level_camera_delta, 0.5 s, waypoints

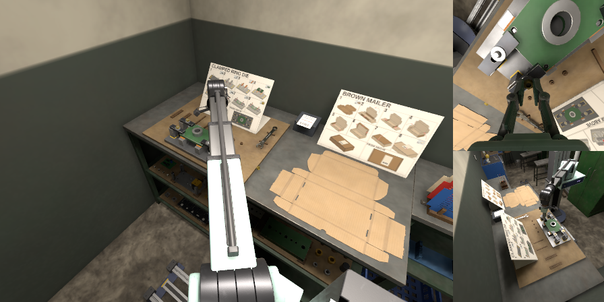R -44 662 827, 0 100 0, -24 0 97, 16. Base. Camera 792, 0 70 72, 100 0 0

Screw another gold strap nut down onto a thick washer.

R499500499500644500494 B501500500
